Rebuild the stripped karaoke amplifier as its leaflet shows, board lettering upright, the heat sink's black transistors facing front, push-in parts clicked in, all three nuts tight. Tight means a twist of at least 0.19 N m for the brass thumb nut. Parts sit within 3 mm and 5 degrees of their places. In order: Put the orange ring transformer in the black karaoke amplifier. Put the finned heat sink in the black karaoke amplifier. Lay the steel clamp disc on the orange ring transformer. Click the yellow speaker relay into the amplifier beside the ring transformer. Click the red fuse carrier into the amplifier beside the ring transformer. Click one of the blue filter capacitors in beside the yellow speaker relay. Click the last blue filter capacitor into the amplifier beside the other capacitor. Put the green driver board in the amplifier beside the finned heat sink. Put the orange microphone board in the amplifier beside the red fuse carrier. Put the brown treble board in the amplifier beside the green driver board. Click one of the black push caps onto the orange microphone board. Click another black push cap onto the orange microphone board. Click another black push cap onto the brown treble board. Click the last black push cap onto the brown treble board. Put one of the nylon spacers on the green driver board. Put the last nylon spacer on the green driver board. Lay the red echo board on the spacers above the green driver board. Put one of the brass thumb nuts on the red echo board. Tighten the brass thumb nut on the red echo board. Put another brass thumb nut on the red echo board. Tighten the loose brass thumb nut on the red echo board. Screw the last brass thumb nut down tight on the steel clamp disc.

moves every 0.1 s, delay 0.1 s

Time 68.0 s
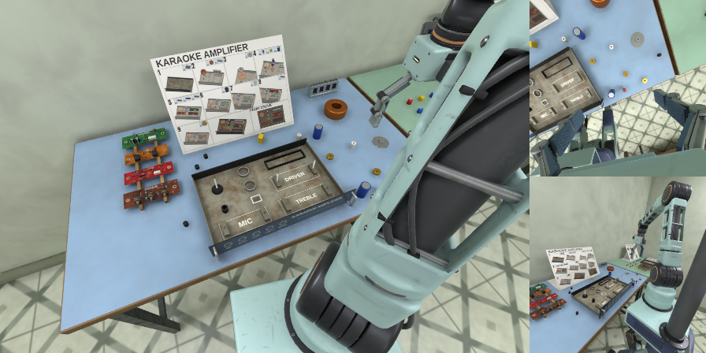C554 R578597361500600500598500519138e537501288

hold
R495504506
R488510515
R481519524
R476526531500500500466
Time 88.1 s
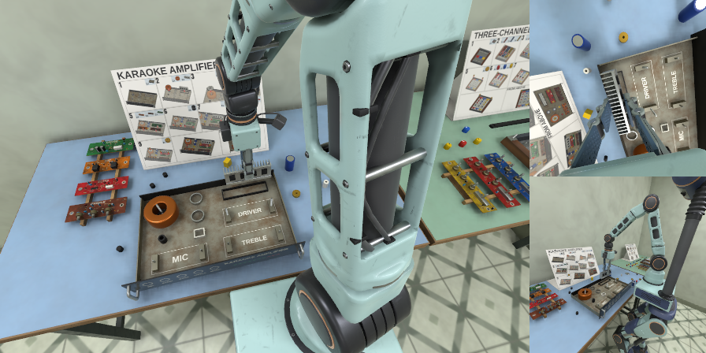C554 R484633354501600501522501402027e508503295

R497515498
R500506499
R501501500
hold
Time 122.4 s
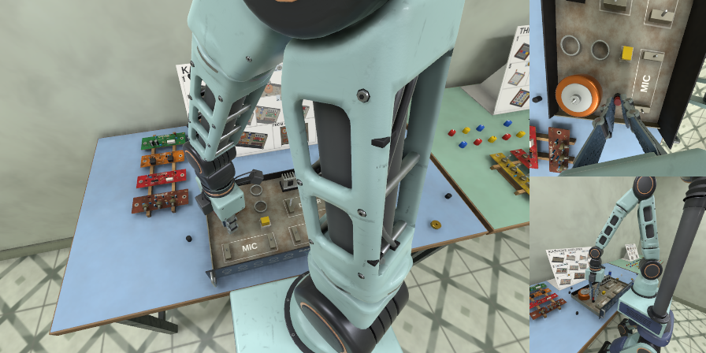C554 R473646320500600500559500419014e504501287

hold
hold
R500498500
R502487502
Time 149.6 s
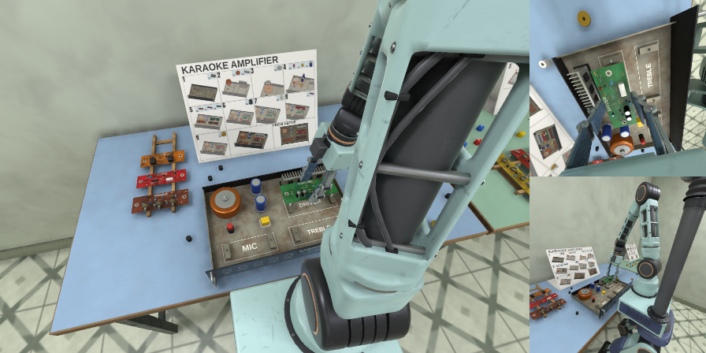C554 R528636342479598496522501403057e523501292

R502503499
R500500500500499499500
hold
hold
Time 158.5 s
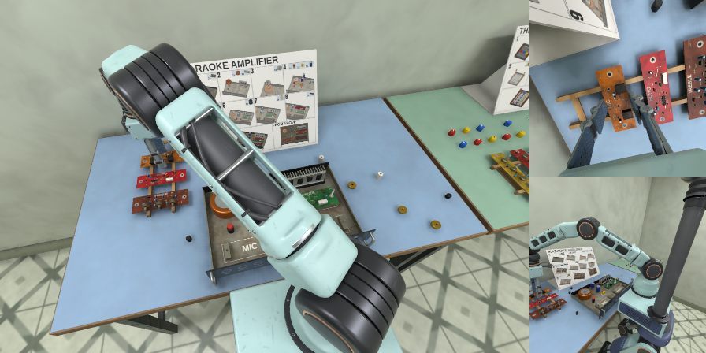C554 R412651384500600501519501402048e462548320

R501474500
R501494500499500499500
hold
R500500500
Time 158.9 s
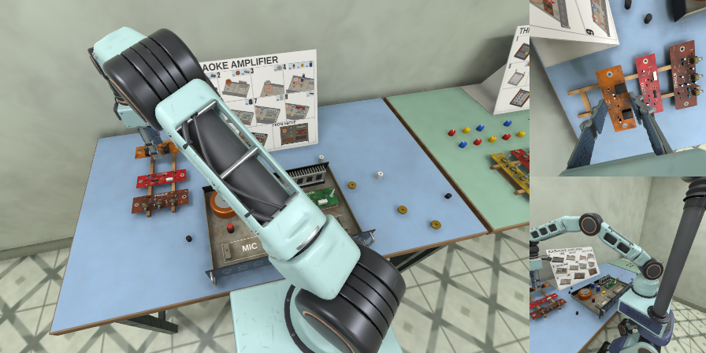C554 R412641384500600501519501402048e464544319

B498500500
B489502500
B474505500
B460508501
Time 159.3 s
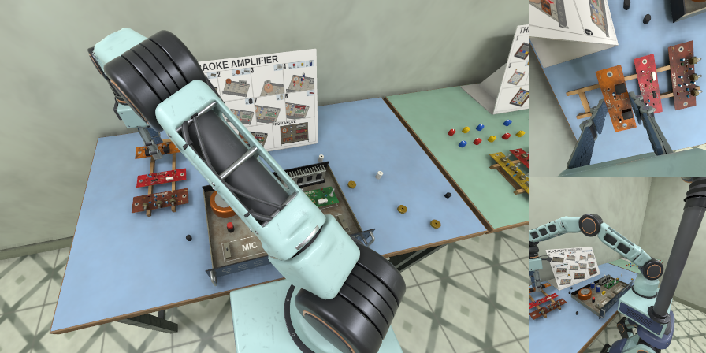C554 R412641384501600500519500402048e464544319

B450510501
B447511500
B449510500
B459508501
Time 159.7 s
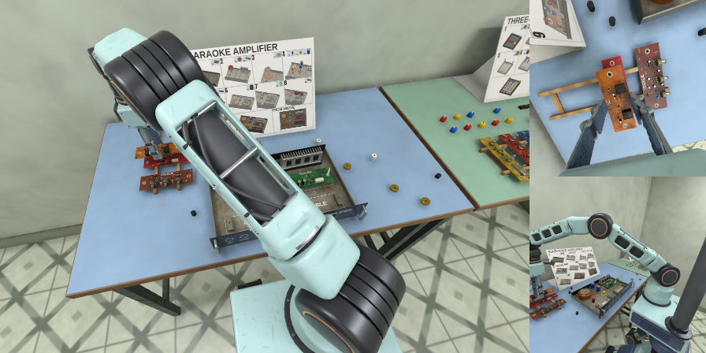C554 R412641384501600500519500402048e464544319

B472505501
B488503500
hold
hold
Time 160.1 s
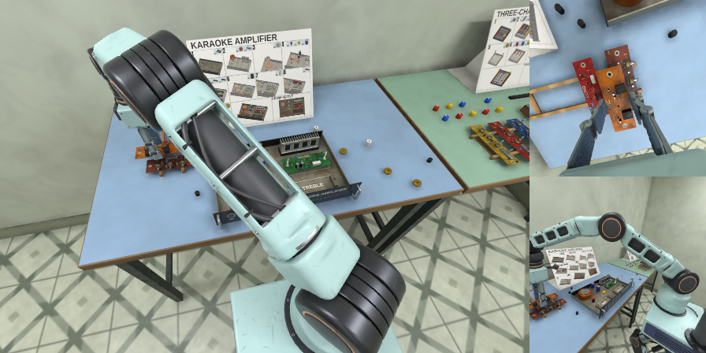C553 R412641385501600501519501402048e464544320

hold
hold
hold
R511498493
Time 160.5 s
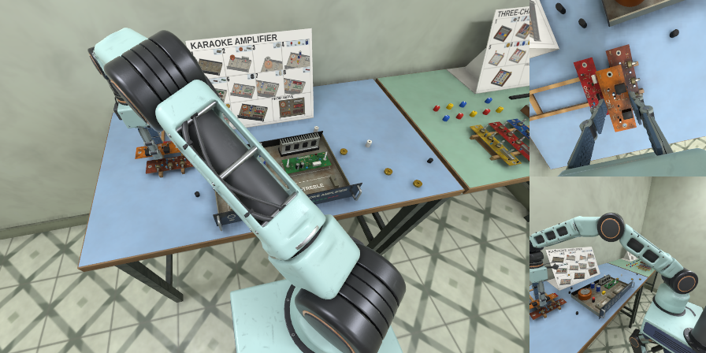C554 R412641384500600500519500402048e464544319

R523496485
R534495477500499500500
R541496472
R544497471498499499500
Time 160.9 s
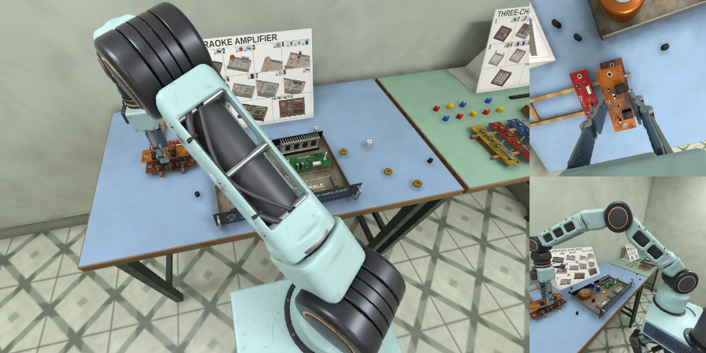C554 R421640378500600501519501402048e468534314

R544496471
R544497471
R545497471
R545497472498499499500
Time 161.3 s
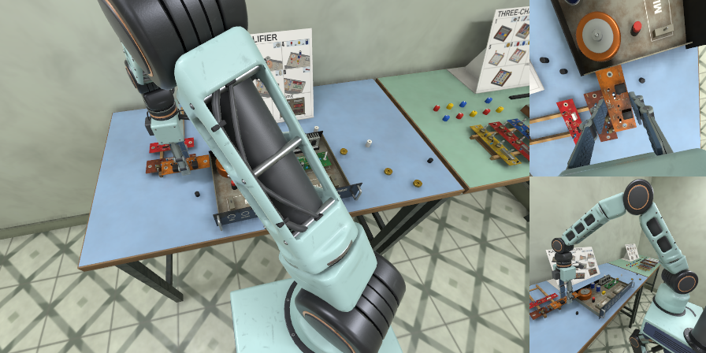C554 R440639365500600500520500402048e479519305

R545498474
R546500476
R548501478498499499500
R549502481
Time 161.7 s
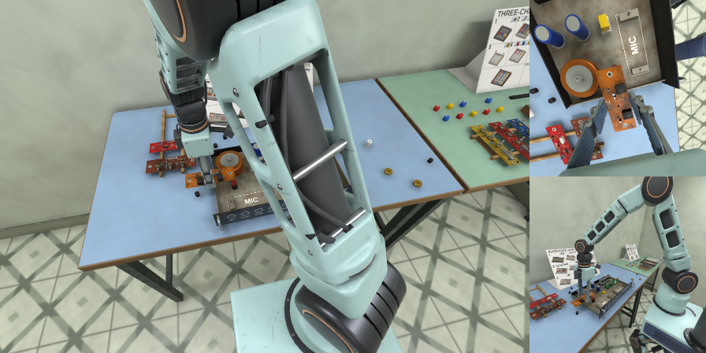C554 R460638353500600499521499402048e491509298

R549504483
R543507485
R535510488499499499500
R522512493
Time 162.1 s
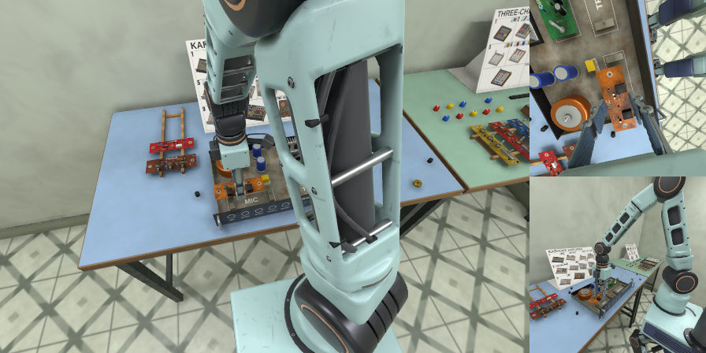C554 R480640345500600497522497402048e500504294

R510511497
R503506499
hold
R500500500
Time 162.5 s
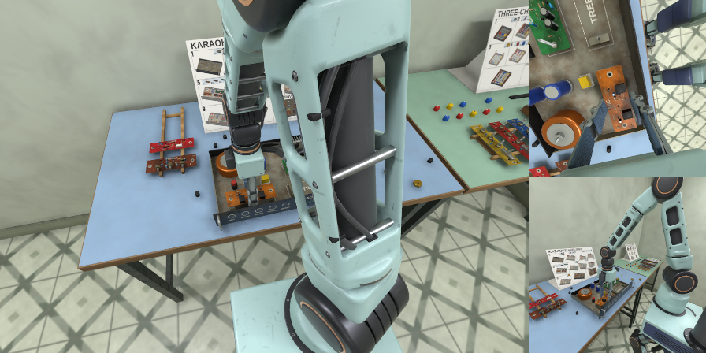C554 R486645343501600496523496403048e501505295

hold
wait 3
R500500501
hold
hold
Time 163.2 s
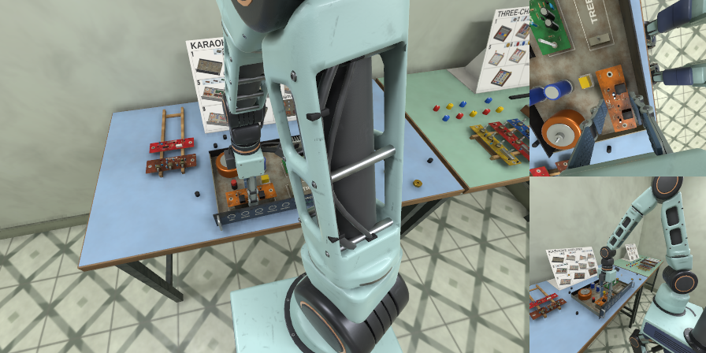C554 R486645344501600496523496403048e501505296

hold
R499501500
R499502501500501500500
R500503501
R500503501
R500503500
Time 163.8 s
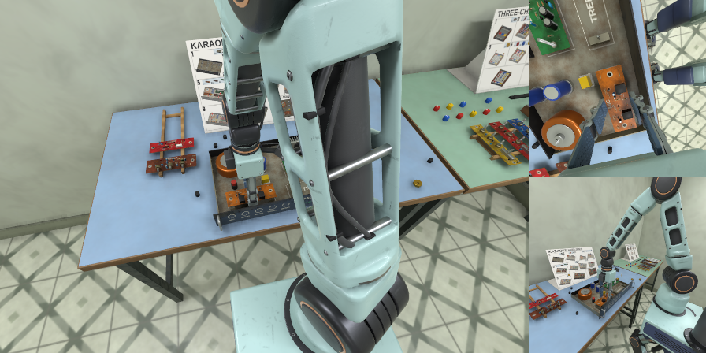C554 R486646344501600496522496403048e501505296

R500503500
R500504500
R500505500
R500505500
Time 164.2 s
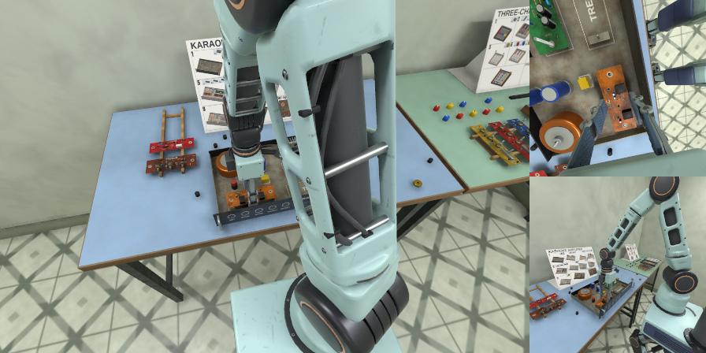C554 R486647344501600496522496403048e500506298

R500505500
R500505500
R500504500
R500500500
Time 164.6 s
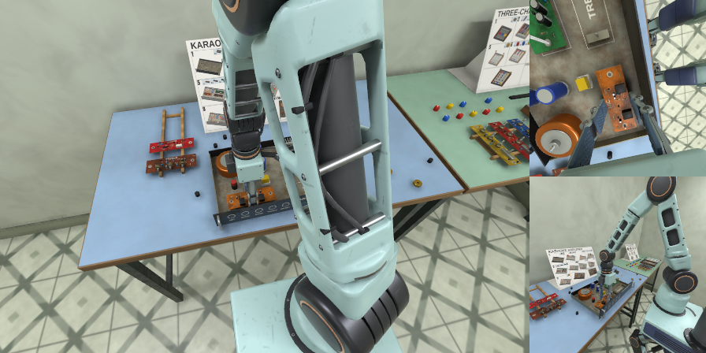C554 R486649344501600496522496402048e499507299

hold
hold
hold
hold
hold
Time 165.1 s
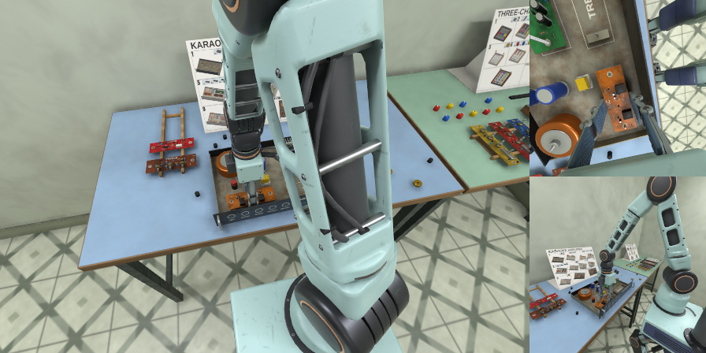C554 R486649344501600496522496403048e499507299

R500500500500500500510
R500500501500500500505
hold
hold
R499499501
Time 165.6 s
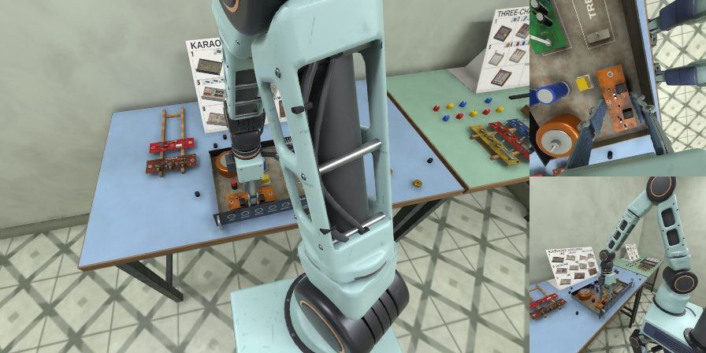C554 R486649344501600496522496402054e499507299

R498489501
R495477502
R484472507
R471475514500501500516
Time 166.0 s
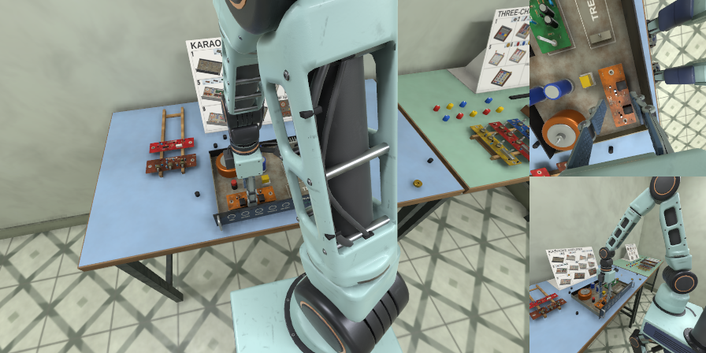C554 R485644345501600497522497402054e501505296

R461486519
R456497521501501500500
R454503522
R454504521
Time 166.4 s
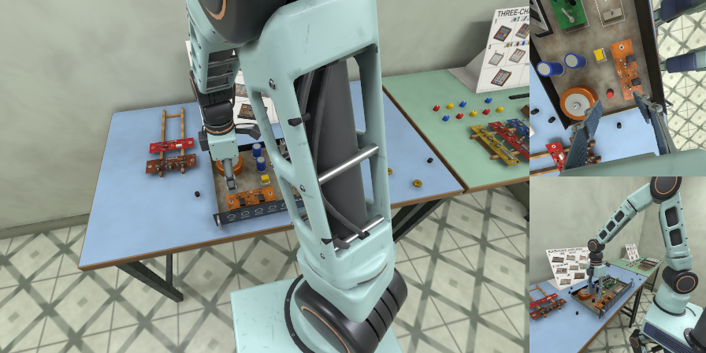C554 R470637352501600497521497402070e495507297

R454505521501500501500
R455505521
R456504521501501501500
R455504522
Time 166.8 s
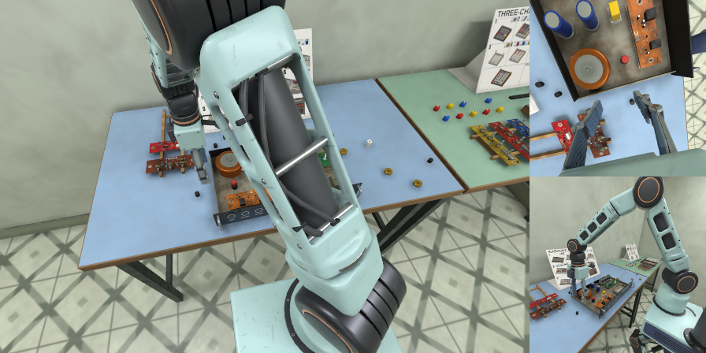C554 R450639362501600498520497402070e484515304

R454505522502501501500
R455505521
R458504520
R461504519
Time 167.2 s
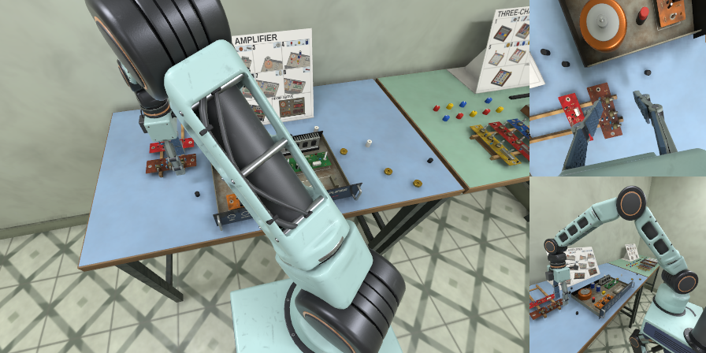C554 R430641372501600499519499402070e472527310

R470503514
R480502509501500501500
R490501505
hold
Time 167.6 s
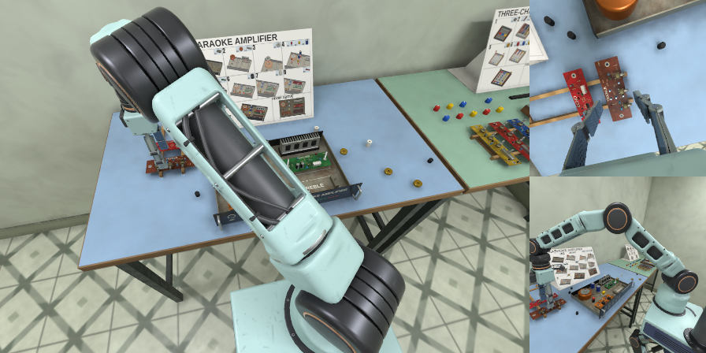C554 R417642378501600499519499402070e466537315

hold
hold
hold
hold
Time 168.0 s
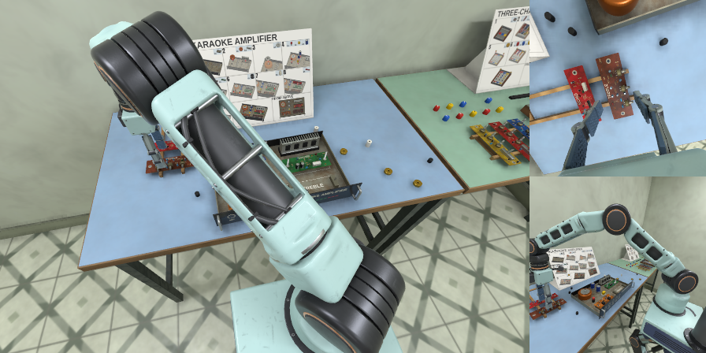C554 R416642379500600500519500402070e465538315

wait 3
R502505499501501500500
R503510499
R501513500500500501500
R500515501
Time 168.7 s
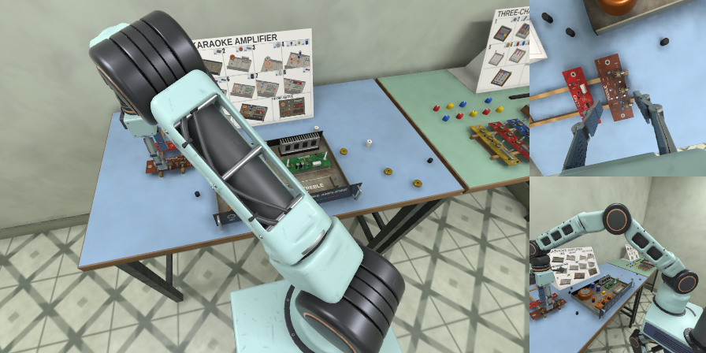C554 R417644378500600501518501402070e465538315

R500515501
R500514500
R499510499
R497506499
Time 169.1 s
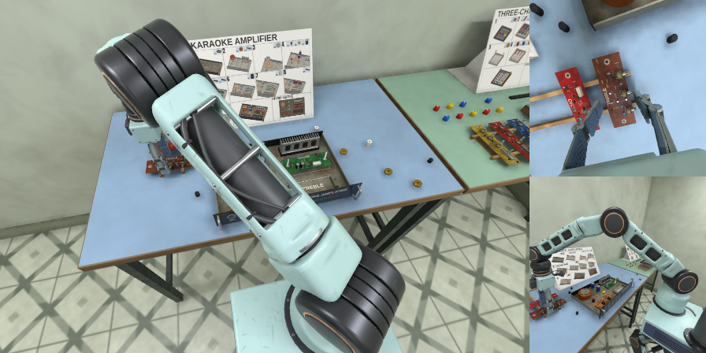C554 R417651379500600500518500402070e464540317

hold
hold
R500500500500500500460
R500500500500500500460
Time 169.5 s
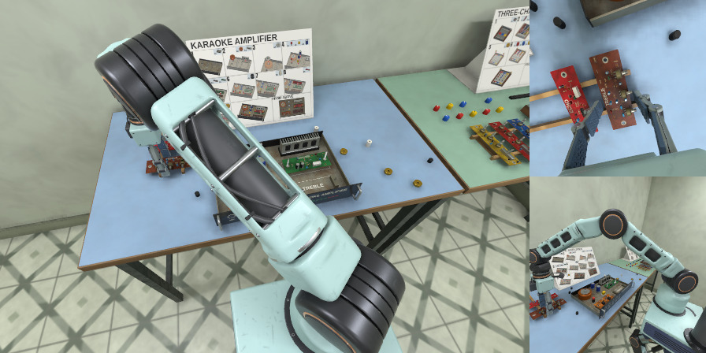C554 R416652378499600500518500402070e464541317

R500500500500500500460
R500500500500500500460
R500500500500500500490
R500500500500500500490
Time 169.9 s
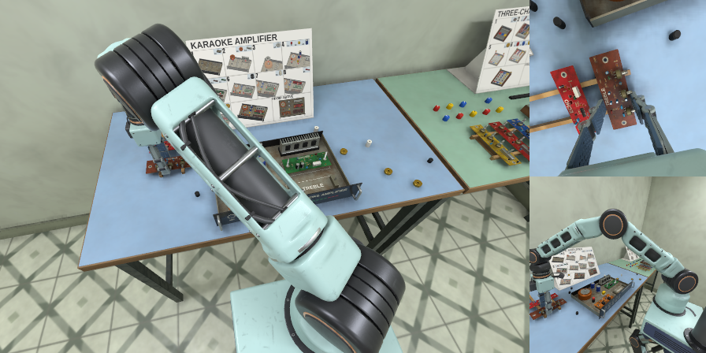C554 R416652378499600500518500402053e464541317

R500498500500500500490
R500487500
R502473500
R511462498
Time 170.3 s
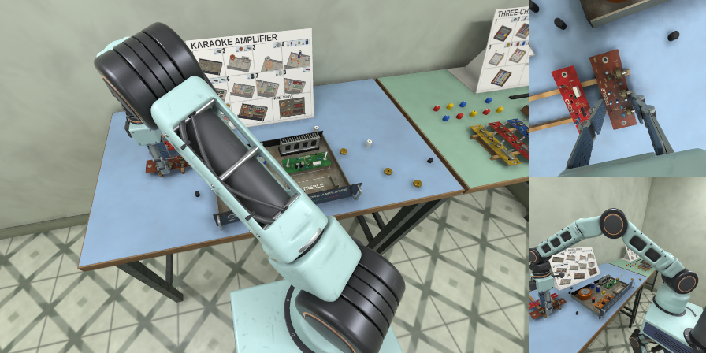C554 R416650378499600500518500402052e464540316

R522460496499499499500
R535469493
R545481491
R550490490
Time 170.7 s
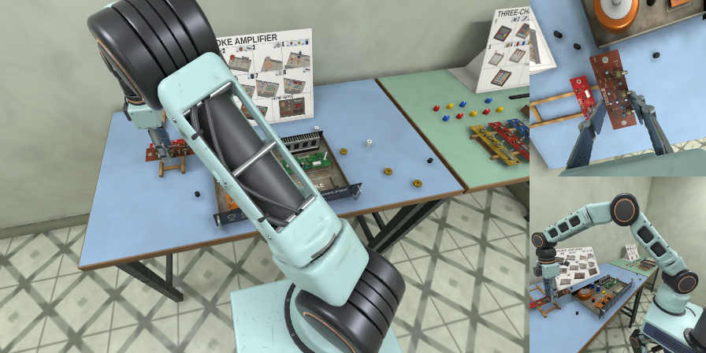C554 R425635376500600500519500402052e472528311

R551494490499500499500
R551497490
R551497490499499499500
R552496490
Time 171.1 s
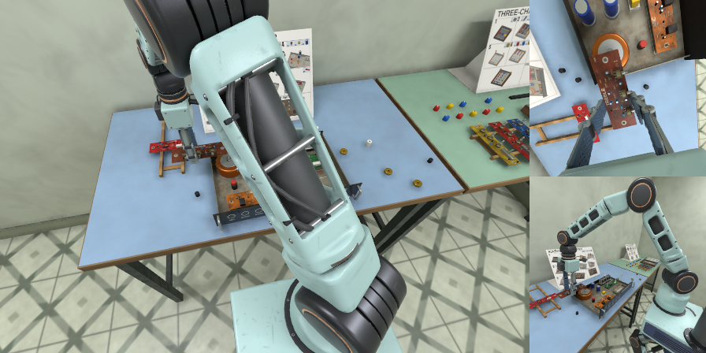C554 R447632372500600500519500402052e483517306

R551497490
R551499490499500499500
R551501490
R552503490498499499500
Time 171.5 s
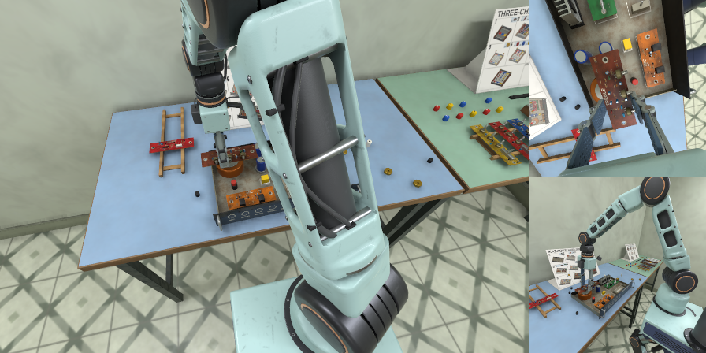C554 R469631367500600499520499402052e495509301

R551505490
R551507490
R551507490
R551507490
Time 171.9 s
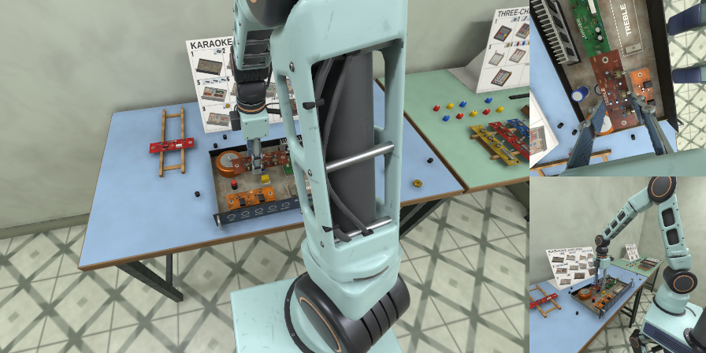C554 R492633362500600498521498402052e504505299

R550507490499499499500
R550508490
R549510490
R543513491
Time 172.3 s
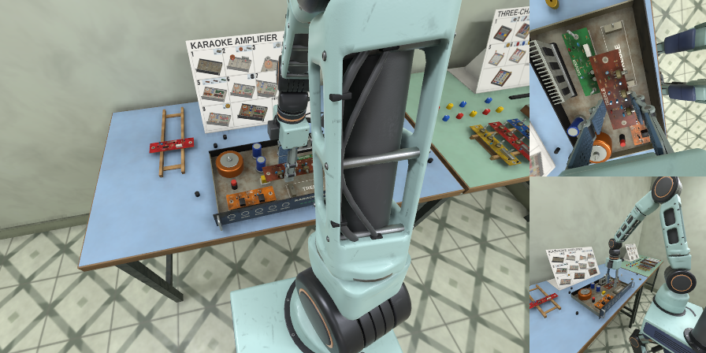C554 R514636357500600497522497402052e511504298

R535516493
R521516496
R509513498
R502507500
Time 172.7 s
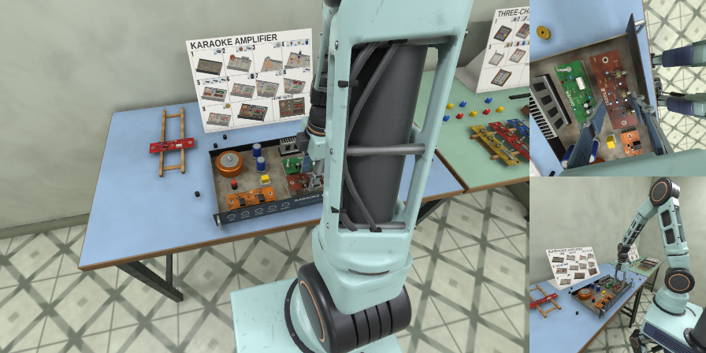C554 R529643354500600497522497402052e515505303

hold
hold
hold
R500500500499500500500
R500502500
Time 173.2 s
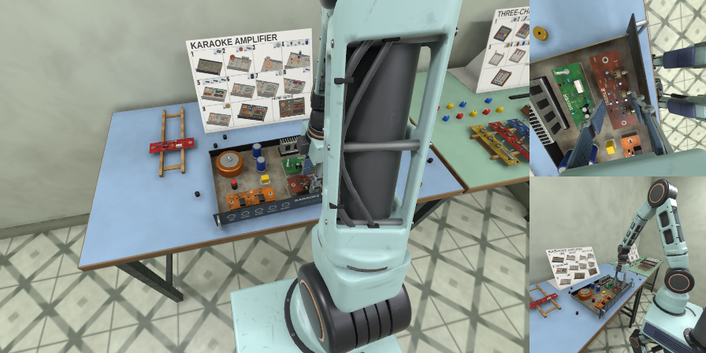C554 R530645354501600497522497402052e515506304

R500503500
R500503500
R500503500
R500503500
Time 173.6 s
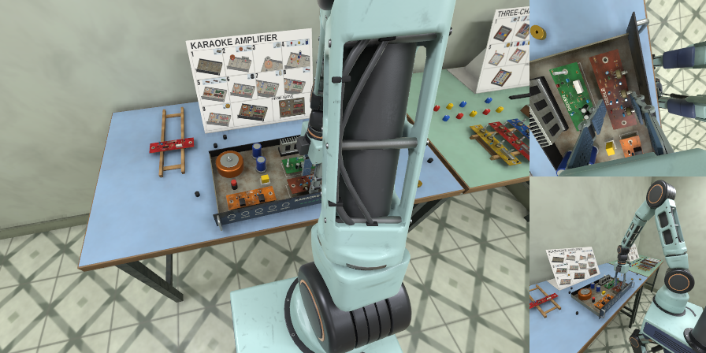C554 R530646354501600496522496403052e515506305

R500504500
R500505500
R500505500
R500505500
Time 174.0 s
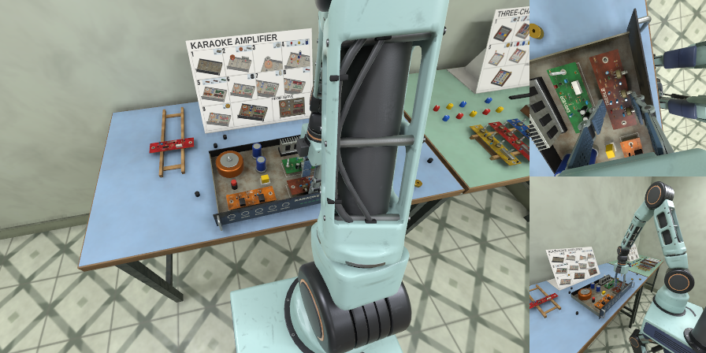C554 R530648354501600496522496403052e515507307

R500505500
R500504500
hold
hold
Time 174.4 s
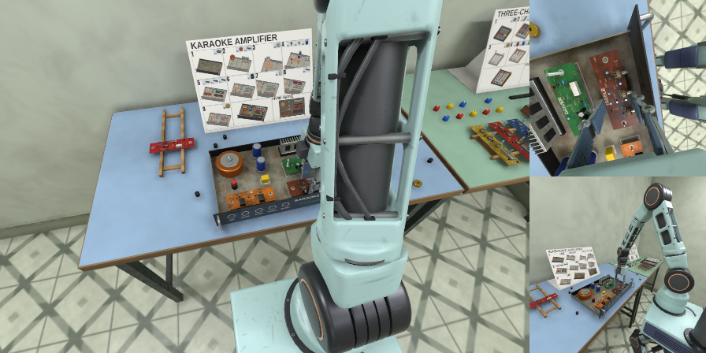C554 R530649354501600496522496403052e515508309

R500500500500500500500
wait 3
R500500500500500500510
R500501501500500500505
R500502501
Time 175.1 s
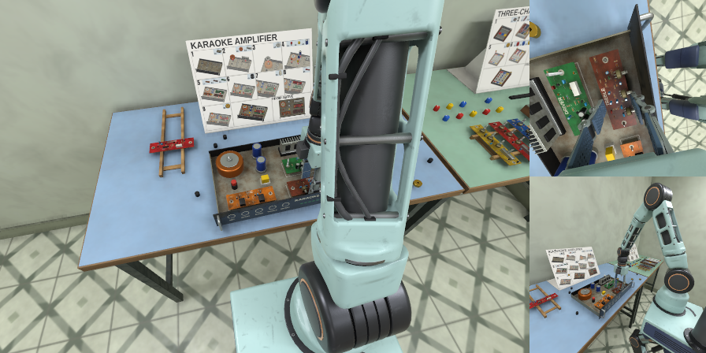C554 R530649354501600496522496403053e515508308

R500501501499500500500
R500498500
R498487501500500500500
R495475504
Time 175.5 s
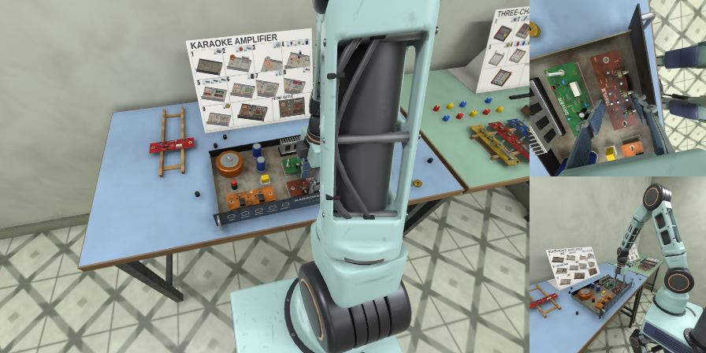C554 R530649354501600496522496403058e515508309

R485469513
R474470521500500500467
R465479528501500500500
R460489531
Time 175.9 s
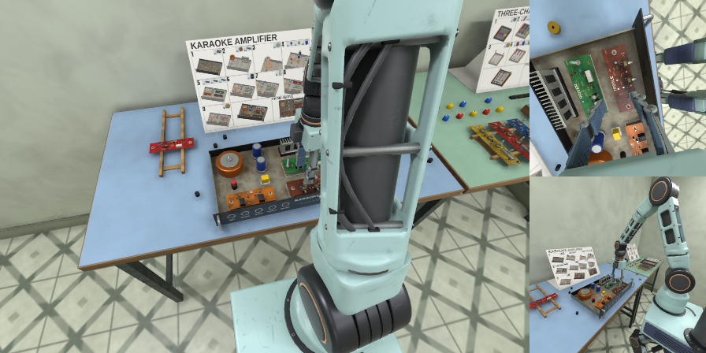C554 R523637360500600496522496403057e513505302

R459495533
R459497533
R459498533
R459500533502500501500
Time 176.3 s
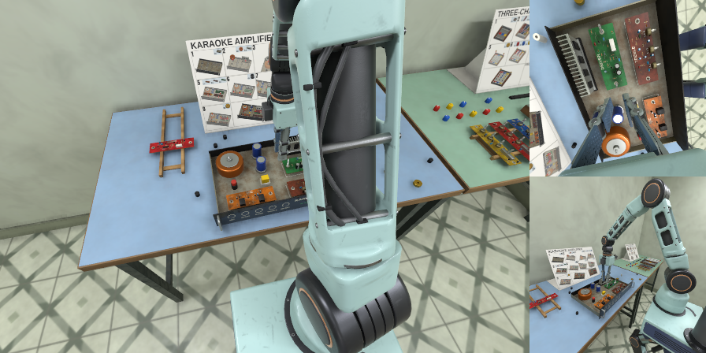C554 R506633374501600497522497402025e506509308

R460503533
R459505532
R459508532
R459510533502501500500
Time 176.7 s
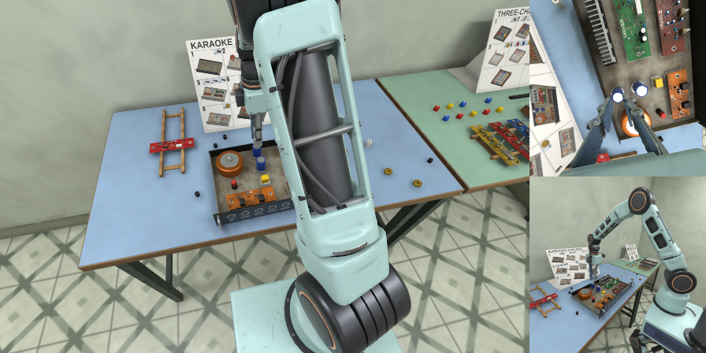C554 R488634389501600498522498402025e497517317

R460511533
R461512532
R464515529501500501500
R469517525
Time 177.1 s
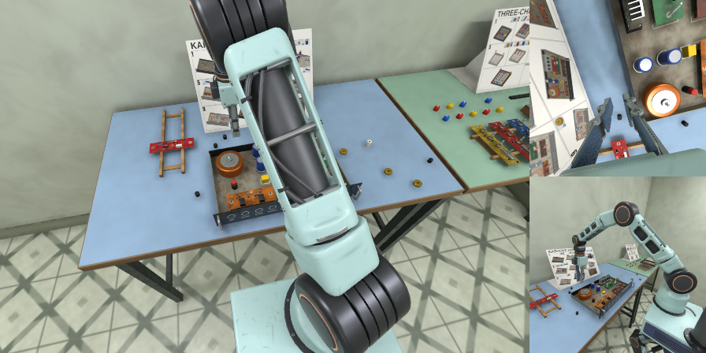C554 R471639403501600499521498402025e488531327

R480518516502500501500
R491516508
R498509503
hold
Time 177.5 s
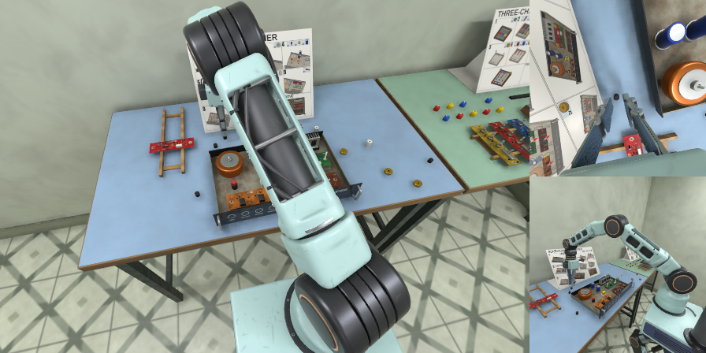C554 R461646410501600499521499402025e484542334

hold
hold
R500507500
R500514500
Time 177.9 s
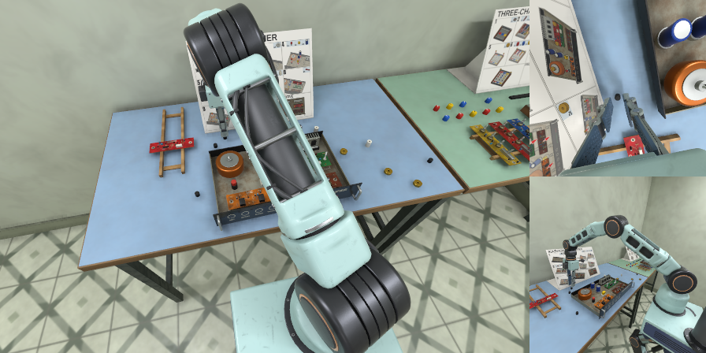C554 R461647411500600500521500402025e484542334

R501515500
R501510500
R500506500
R499505500
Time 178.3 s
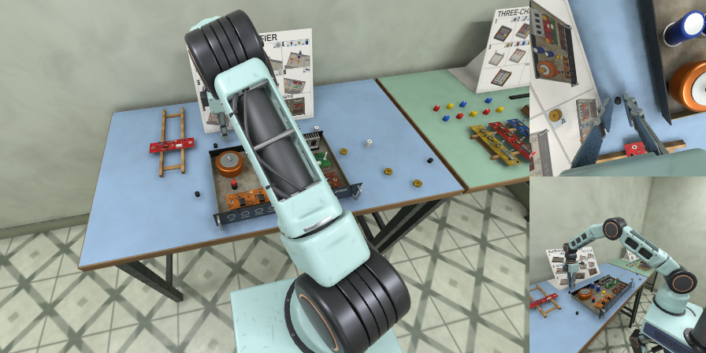C554 R461652411500600500521500402025e483545335

hold
hold
R500499500500500501475
R500500500
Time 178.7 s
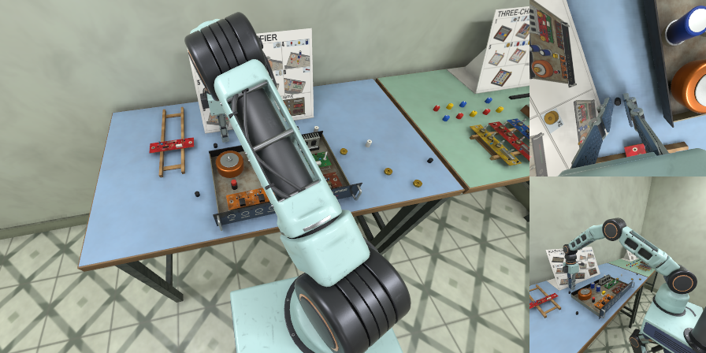C554 R461654411500600500521500402025e483545335

R501501500500500500500
hold
hold
hold
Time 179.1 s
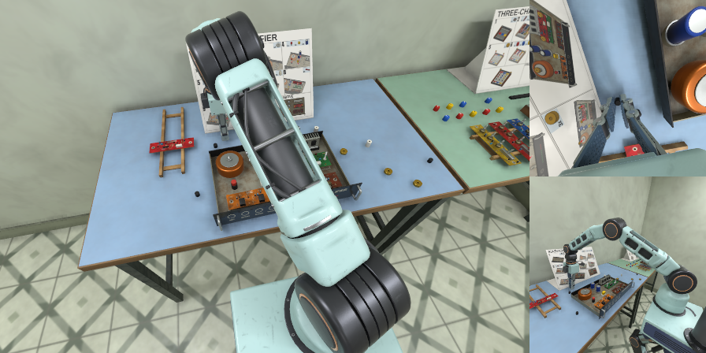C554 R461653411500600500521500402013e483545335

R500499499
R502488496
R505476492
R512470481
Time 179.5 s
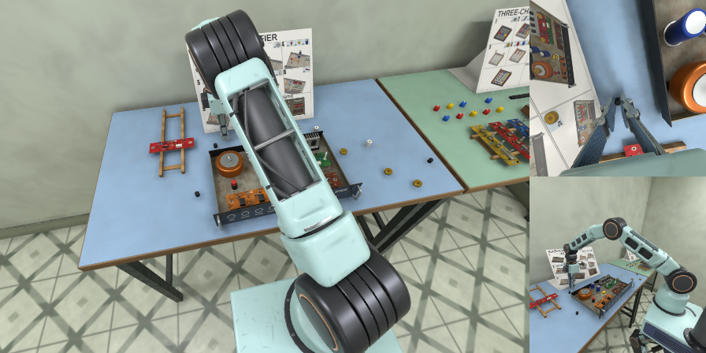C554 R462652410500600500521500402012e484543334

R520473469
R524478462
R526483459
R526487458
